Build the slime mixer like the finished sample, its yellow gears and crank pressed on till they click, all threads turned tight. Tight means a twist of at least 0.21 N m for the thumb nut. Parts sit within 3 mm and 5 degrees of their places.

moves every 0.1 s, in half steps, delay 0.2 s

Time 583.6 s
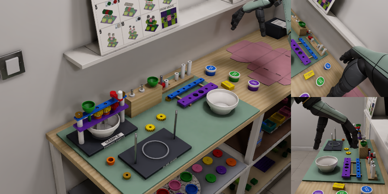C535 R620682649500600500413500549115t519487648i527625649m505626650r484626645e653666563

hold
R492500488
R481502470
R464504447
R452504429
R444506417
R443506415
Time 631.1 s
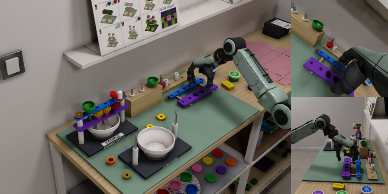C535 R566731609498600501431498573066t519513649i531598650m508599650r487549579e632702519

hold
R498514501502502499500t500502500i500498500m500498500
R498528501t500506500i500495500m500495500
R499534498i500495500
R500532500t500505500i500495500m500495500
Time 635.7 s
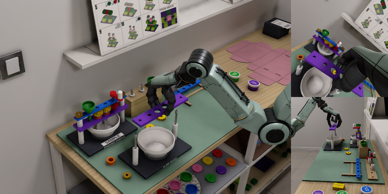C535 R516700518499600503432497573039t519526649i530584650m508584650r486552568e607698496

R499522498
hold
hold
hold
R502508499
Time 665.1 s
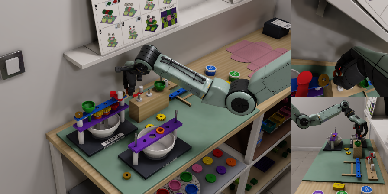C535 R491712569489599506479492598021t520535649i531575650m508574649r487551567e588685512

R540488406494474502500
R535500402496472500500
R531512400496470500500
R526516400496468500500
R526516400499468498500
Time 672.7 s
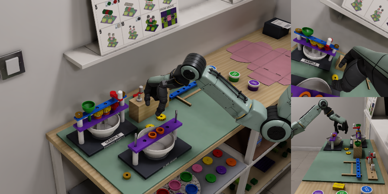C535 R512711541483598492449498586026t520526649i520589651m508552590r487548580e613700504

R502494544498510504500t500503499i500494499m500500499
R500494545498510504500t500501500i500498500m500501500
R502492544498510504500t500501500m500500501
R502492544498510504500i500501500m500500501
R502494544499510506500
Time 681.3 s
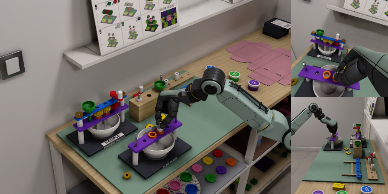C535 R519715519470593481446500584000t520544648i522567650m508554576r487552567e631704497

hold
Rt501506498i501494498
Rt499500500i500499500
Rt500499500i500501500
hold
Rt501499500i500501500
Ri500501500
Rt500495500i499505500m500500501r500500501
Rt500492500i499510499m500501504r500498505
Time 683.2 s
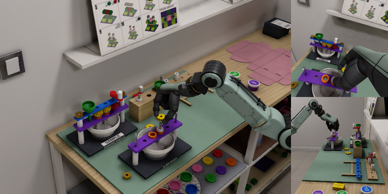C535 R518706523469593481447500585017t520531649i520582650m508552589r487548580e625703498

R473498588500516500500
R472498589502516499500
R473498588502518499500
R473498588502518499500
R472498589502518499500
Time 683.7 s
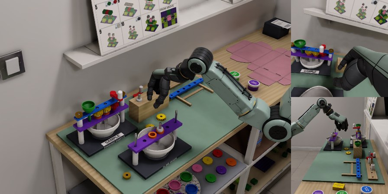C535 R511705546468594486461501592017t520531649i520582650m508552590r487548580e614699505

R472498589502518499500
R475504580501516502500
R479512568501514502500
R488524541503510501500
R495530515
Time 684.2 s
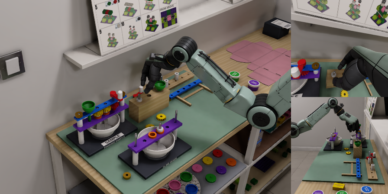C535 R504706569467594490475501597017t520531649i520582650m508552590r487548580e604694514

R498520501
hold
R501502497500500500500
hold
hold
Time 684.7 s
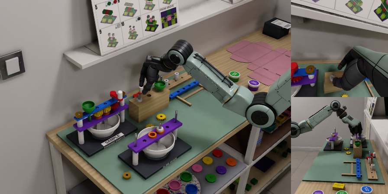C535 R503710571466594492477500597017t520531649i520582650m508552590r487548580e604694514

hold
R493518500t500504500i500496500
R487538501t500505500i501494500
R484544501t500505500
R486538497t500504500i501494500
R493522497t500504500i500494500
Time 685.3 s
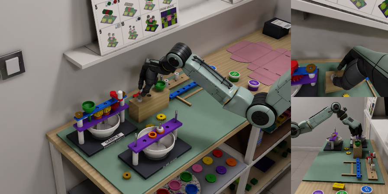C535 R501716571467594492477500597011t520534649i521577650m508552590r487548580e604694514

R499506498t499504500i500494500
Rt499504500i500494500
Rt500505500i501494500
Rt500505500i501494500
Rt500505500i500497500
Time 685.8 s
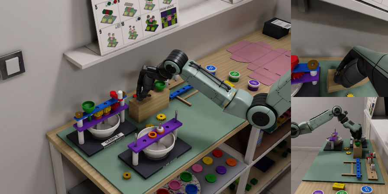C535 R500720570466594492477500597001t519540649i521569651m508552590r487548580e605695513

R500500500t501504499i501494498m500500499r500500499
Rt501508497i502489496m500500496r500500497
Rt502512495i503485494r500500496
Rm500500496
Rt502514496i502486495m500500496r500500496
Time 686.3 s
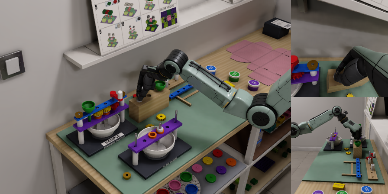C535 R500720571466594492477500597000t519542649i522566651m508553587r487548578e605695513

Rm500500496
R500496500m500500496r500500497
R500480500m500500496r500501497
R500460500
R500438500m500500497r500501497
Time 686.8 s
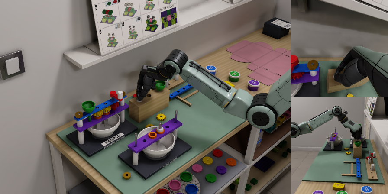C535 R500719570466594492477500597000t519543649i522566650m508553581r487548573e604694514

R500426500m500501497r500501497
R500424500
R501434497
R505448482499498498500m500501499r500502499
R511462462499494498500
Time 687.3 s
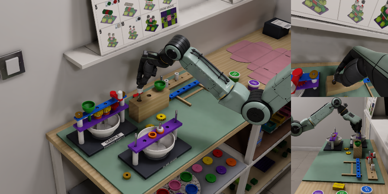C535 R500701570466594492477500597000t519543649i522566650m508554577r487550568e598691516

R516474435500488500500
R518482413500484500500
R519486403500484500500
R520486402500482500500
R520488402499482498500
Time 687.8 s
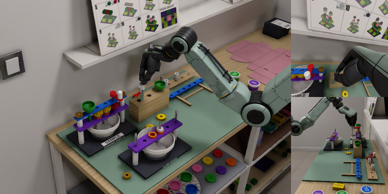C535 R503693554467594489468500595000t519543649i522566650m508555576r487552568e601693510

R519486403499482498500
R519486403499482498500
R520486404497482499500
R519490407497482499500
R517498415499484498500
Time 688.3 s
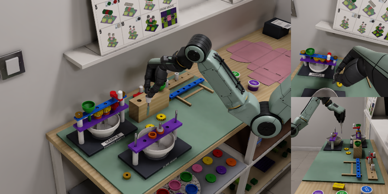C535 R509689528469594485453499588000t519543649i522566650m508555576r487552568e606697501

R510516446499490498500
R504528476
R500522496
hold
hold
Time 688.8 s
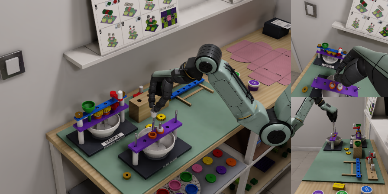C535 R512692512472594481445500584000t519543649i522566650m508555576r487552568e610699497

hold
R501508502498500501500
R500516504497500502500
R500516504
R499512503
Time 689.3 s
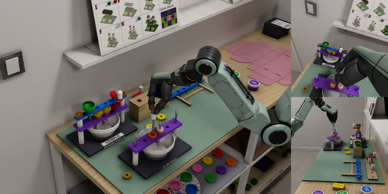C535 R512693512471594480445501584000t519543649i522566650m508555576r487552568e612699497

R500512500
R500510500t504514496
R500506500
hold
hold
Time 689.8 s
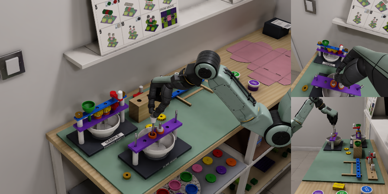C535 R512697513471593480445501584000t519543649i522566650m508555576r487552568e614700497

hold
R500520500
R500542500
R502554499
R502552499
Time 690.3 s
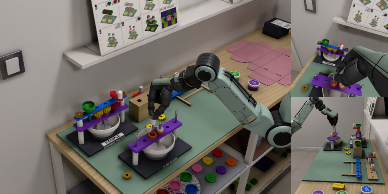C535 R512701513471594480445501584000t520543649i522566651m508555576r487552568e617701497

R502540499
R500526500
R501524502
R501524502
R500520500
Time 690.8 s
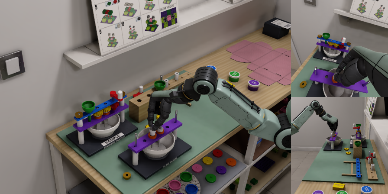C535 R512712513471593480445501584000t520543649i522566651m508555576r487552568e623703496

R500516500
hold
R500502500
hold
hold
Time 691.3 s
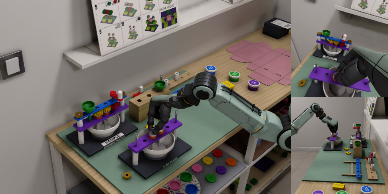C535 R512715513471593480445501584000t520543649i522567651m508555576r487552568e625703496

Rt501507498i501493498
Rt501500500i500499500
Rt500499500i500501500
hold
Rt500499500i500501500
hold
Rt500495499i499505499m500500501r500500501
Rt500495500i499508499m500501504r500498505
Rt500496500i499506499m500498508r500497508
Rt500500501m500498509r500497508
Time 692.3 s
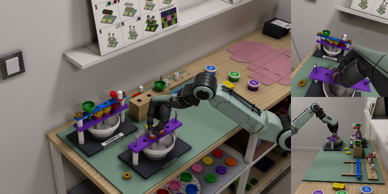C535 R512715513471593480445501584007t519537648i521572650m508555577r487551569e625703496

R500494500t500502500r500499506
R500482500t500502500r500500504
R500472500m499500503
R500470500
R500476500m500500503
